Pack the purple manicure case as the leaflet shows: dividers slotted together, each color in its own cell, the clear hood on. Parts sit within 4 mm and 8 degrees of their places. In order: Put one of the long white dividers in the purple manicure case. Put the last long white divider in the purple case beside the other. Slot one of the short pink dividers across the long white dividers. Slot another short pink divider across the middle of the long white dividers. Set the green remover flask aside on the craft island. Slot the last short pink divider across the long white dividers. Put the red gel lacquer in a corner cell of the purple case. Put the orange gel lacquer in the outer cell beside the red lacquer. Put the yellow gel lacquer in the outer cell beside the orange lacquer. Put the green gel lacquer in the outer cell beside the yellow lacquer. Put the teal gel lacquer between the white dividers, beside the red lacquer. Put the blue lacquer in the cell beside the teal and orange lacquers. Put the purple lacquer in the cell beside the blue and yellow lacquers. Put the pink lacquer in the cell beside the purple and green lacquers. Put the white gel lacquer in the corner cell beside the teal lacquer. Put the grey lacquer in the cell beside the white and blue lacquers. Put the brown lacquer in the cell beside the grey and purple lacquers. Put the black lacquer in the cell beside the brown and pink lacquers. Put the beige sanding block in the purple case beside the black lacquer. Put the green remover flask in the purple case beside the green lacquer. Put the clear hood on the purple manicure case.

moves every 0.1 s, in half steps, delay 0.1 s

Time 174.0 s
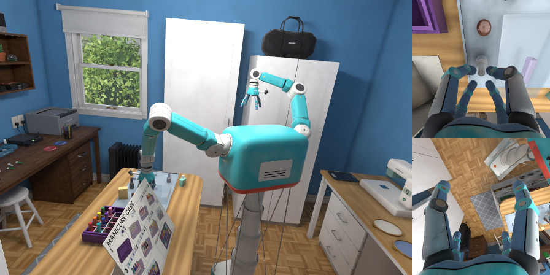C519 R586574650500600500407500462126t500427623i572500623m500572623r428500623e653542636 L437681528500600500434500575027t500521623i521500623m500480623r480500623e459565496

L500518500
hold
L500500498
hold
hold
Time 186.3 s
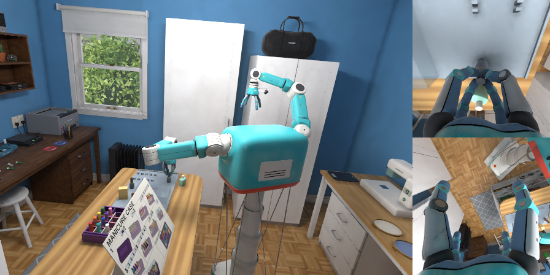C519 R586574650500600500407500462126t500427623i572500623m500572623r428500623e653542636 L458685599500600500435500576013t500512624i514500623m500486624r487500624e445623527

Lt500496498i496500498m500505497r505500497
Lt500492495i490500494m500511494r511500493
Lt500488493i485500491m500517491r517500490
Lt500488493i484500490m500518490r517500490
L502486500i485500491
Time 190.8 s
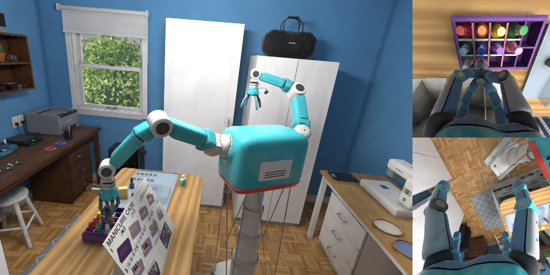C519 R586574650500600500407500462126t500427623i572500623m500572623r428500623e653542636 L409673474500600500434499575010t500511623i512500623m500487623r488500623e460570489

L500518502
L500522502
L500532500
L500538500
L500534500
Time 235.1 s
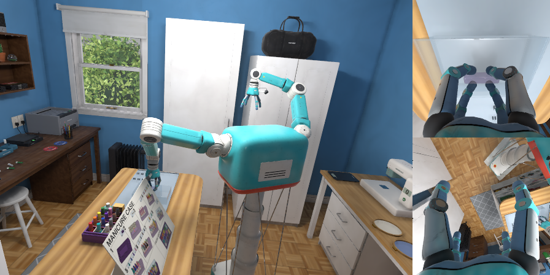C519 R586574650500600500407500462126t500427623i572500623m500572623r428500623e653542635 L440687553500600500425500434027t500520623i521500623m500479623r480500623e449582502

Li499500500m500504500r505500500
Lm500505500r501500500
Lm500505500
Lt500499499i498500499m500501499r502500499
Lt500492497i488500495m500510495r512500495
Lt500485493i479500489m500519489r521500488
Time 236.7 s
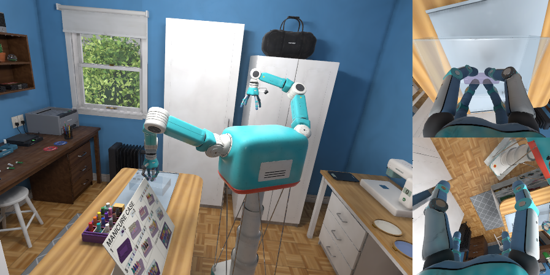C519 R586574650500600500407500462126t500427623i572500623m500572623r428500623e653542635 L437669551500600500414500449018t500517622i517500622m500486622r487500622e455569499

L451454459500538500500
L447468455500536500500
L447480453500536500500
L447488453500538500500
L447492453500536500500
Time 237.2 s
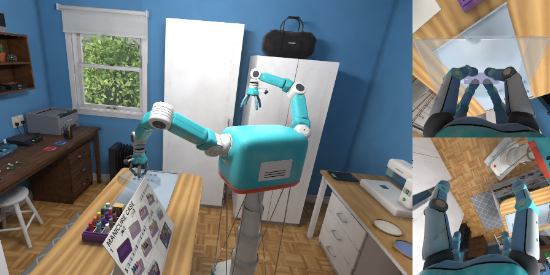C519 R586574650500600500407500462126t500427623i572500623m500572623r428500623e653542636 L423660539500600500402500481018t500517622i517500622m500486622r487500622e461563495

L449494451500536500500
L455496449500538500500
L461496445500538500500i476499486r524499485
L465496441500536500500i476499486r524499485
L469496437498536500500i476499486r524499485
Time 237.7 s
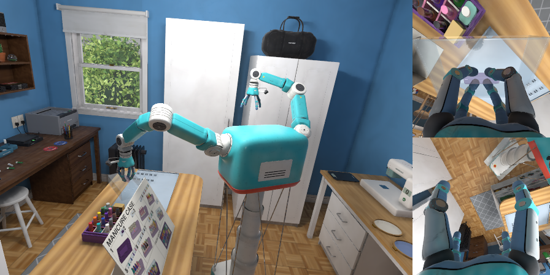C519 R586574650500600500407500462126t500427623i572500623m500572623r428500623e653542636 L410659525500600501401500516018t500517622i517500622m500486622r487500622e461564493

L477496432498536500500i475499486r524499485
L483496430500536500500i475498486r524499485
L484496428500538500500i475498486r524498485
L486498424500538500500i475498485r524498485
L488502422500536500500i475498485r524498485
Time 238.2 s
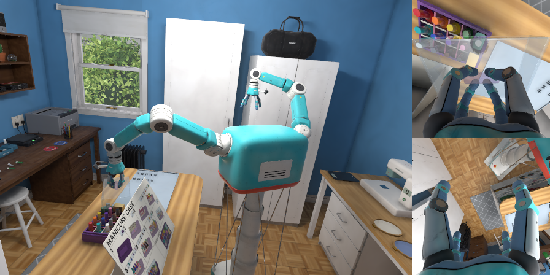C519 R586574650500600500407500462126t500427623i572500623m500572623r428500623e653542636 L404660507500600500412500548018t500517622i517500623m500486622r487500622e462565491

L488504418500536500500i475498485r524498485
L488512420500536500500i475498485r524498485
L490524428500532500500i475498485r524498485
L493536446500524500500i475498485r524498485
L495546474500512500500i475498485r524498484
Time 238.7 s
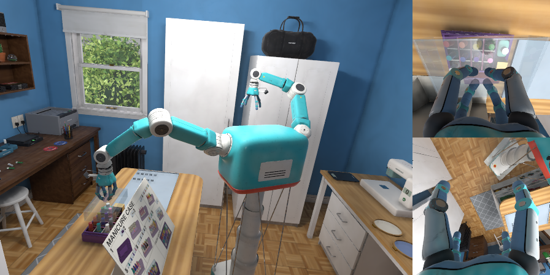C519 R586574650500600500407500462126t500427623i572500623m500572623r428500623e653542636 L401666485500600500433500574018t500517622i517500623m500486622r487500622e460570489

L500544492500504500500i475498485m500522486r524498484
L500532498i475498485r524498484
L502516498i475498485r524498484
L502506500i475498485r524498484
Li475498485r524498484
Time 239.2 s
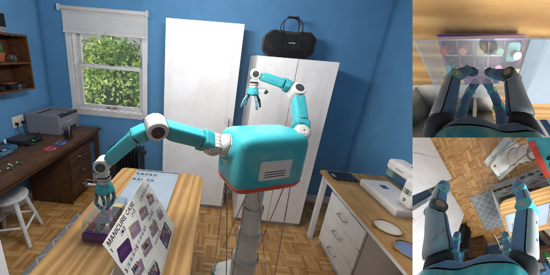C519 R586574650500600500407500462126t500427623i572500623m500572623r428500623e653542636 L400674484500600500434500575018t500517622i517500623m500486622r487500622e456574492

L500496500i475498485r524498484
Li475497485r524497484
Li475497485r524497484
Li475497485r524497484
Li475497485r524497484
Li475497485r524497484
L500496500498502498500i475497485r524497484
L496498502498504494500i475497485r524497484
L494502504498502494500i475497485r524497484
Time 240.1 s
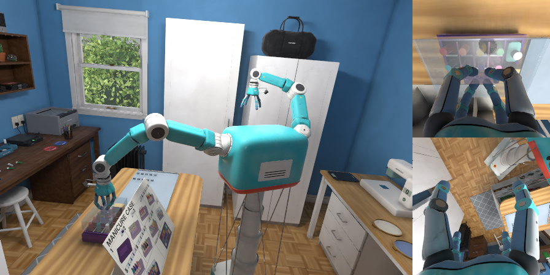C519 R586574650500600500407500462126t500427623i572500623m500572623r428500623e653542636 L400674485502600499435502576018t500517622i517500623m500486622r487500622e456575492

L494504504498502494500i475497485r524497484
L496502502498500496500i475497485r524497484
L500502500i475497485r524497484
L502502496i475497485r524497484
L502500494i475497485r524497484
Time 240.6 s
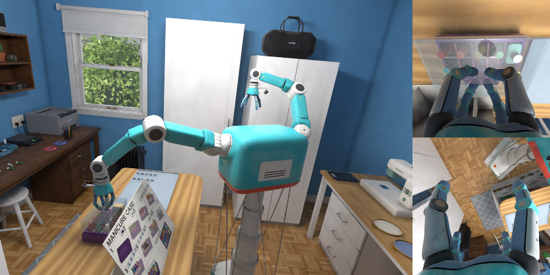C519 R586574650500600500407500462126t500427623i572500623m500572623r428500623e653542636 L399676485505600498435505576018t500517622i517500623m500486622r487500622e454578494

L500498494i475497485r524497484
L500500494504500500500i475496485r524497484
L502500496i475496484r524496484
L506500498502500500500i475496484m501522486r524496484
L508498498502500502500i475496484m501522486r524496484
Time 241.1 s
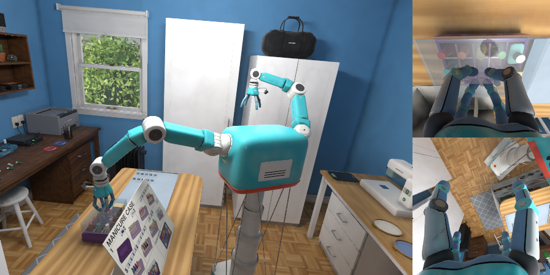C519 R586574650500600500407500462126t500427623i572500623m500572623r428500623e653542636 L399677484505600500435504576018t500517622i517500623m500486622r487500622e453578495

L506500500502500504500i475496485m501522486r524496484
L504502500500500506500i475496485m501522486r524496484
L504504500500500506500i475496484m501522486r524496484
L502502498500500506500i475496484m501522486r524496484
L502502498i475496484m501522486r524496484
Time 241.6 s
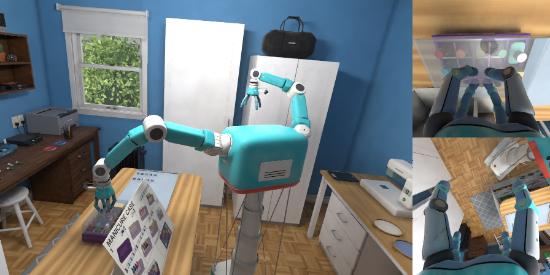C519 R586574650500600500407500462126t500427623i572500623m500572623r428500623e653542636 L400678484501600501435500576018t500517622i517500623m500486622r487500622e454577493

Li475496484m501522486r524496484
Li475496484m501522486r524496484
Li475496484m501522486r524496484
Li475496484m501522486r524496484
Li475496484m501522486r524496484
L500498500t500492496i487498493m500512494r513498493
L500496500t500499500i499500500m500501500r501500500
Lt500502500i501500500m500499500r499500500
Lt500503500i502500500m500498500r498500500
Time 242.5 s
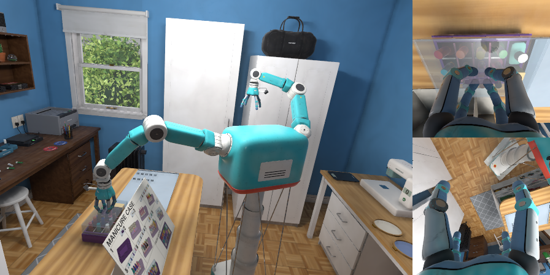C519 R586574650500600500407500462126t500427623i572500623m500572623r428500623e653542636 L401678484500600500435500576019t500518622i518500623m500485623r486500623e455577493

L500488500t500503499i503500499m500497499r497500499
L500474500t500508500i508500500m500490500r488500500
L502452498t500517500i518500499m500479499r477500499
L502430498t500523501i523500500m500473500r473500500e533466473
L502416498t500526500i526500500m500472500r472500500
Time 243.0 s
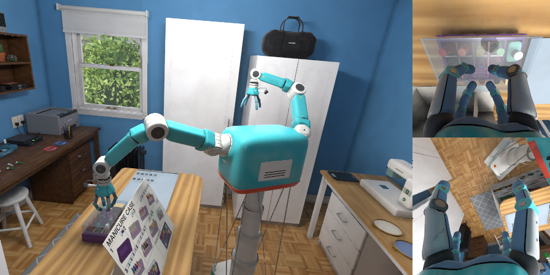C519 R586574650500600500407500462126t500427623i572500623m500572623r428500623e653542636 L400673484500600500435500576040t500528623i526500623m500475623r474500623e457574491

L502416500t500525500i527500500m500473500r473500500
L502430498500500500500t500527500i528500500m500473500r473500500
L500452500t500518501i523500500m500477500r478500500
L500472500
Lt500505499
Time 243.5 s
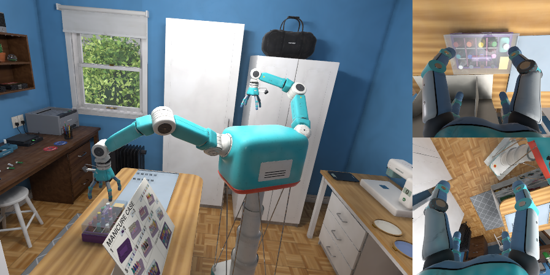C519 R586574650500600500407500462126t500427623i572500623m500572623r428500623e653542636 L401653484500600500435499576126t500570624i570500624m500430623r430500624e465565486

L500496500t500502499m500499500
hold
hold
hold
hold
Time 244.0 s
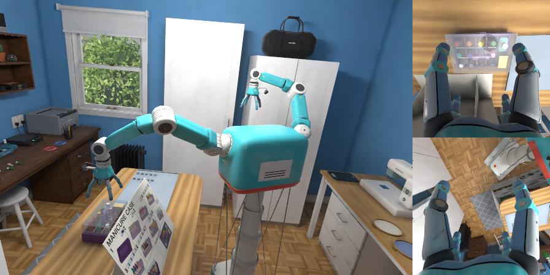C519 R586574650500600500407500462126t500427623i572500623m500572623r428500623e653542636 L401653484500600501435499576126t500572623i573500623m500427623r427500623e465565486

hold
hold
hold
hold
hold
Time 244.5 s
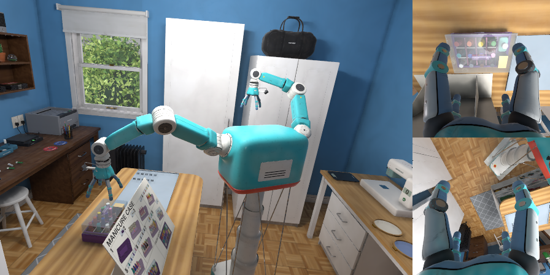C519 R586574650500600500407500462126t500427623i572500623m500572623r428500623e653542636 L401653484500600501435499576126t500572623i573500623m500427623r427500623e465565486

done
